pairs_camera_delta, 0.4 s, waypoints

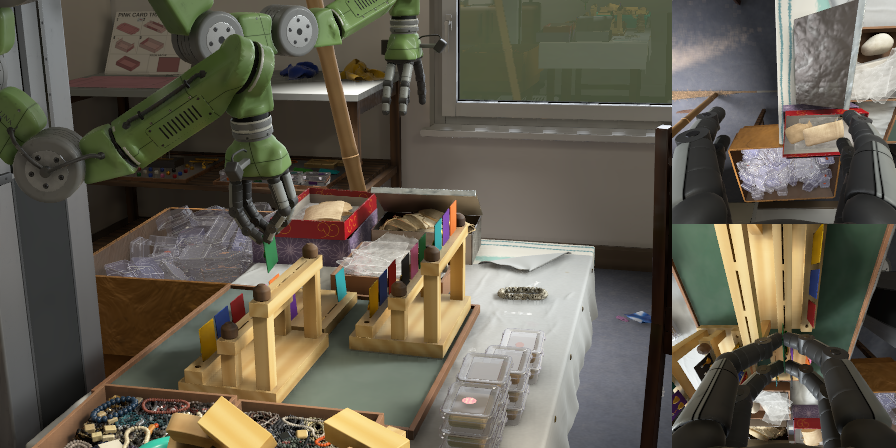R -104 10 1488, 11 92 36, -95 -1 32, 0, tips 18 -7 146, 18 5 146, -18 7 146, -18 -6 146. L 146 -256 2099, 3 96 27, -35 26 -90, 126, tips 18 74 147, 18 -74 147, -18 -74 147, -18 74 147. Base. Camera 621, -3 -96 -27

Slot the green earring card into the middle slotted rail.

R: position x=-5 y=+42 z=+0 rotation rx=+0.2 ry=+0.3 rz=-0.2 thumb thumb_x=+0 thumb_y=+10 thumb_z=-5 index index_x=+0 index_y=-15 index_z=-8 middle middle_x=+0 middle_y=-16 middle_z=-8 ring ring_x=+0 ring_y=+14 ring_z=-7 | L: position x=+1 y=+0 z=+0 rotation rx=+0.1 ry=+0.0 rz=-0.1
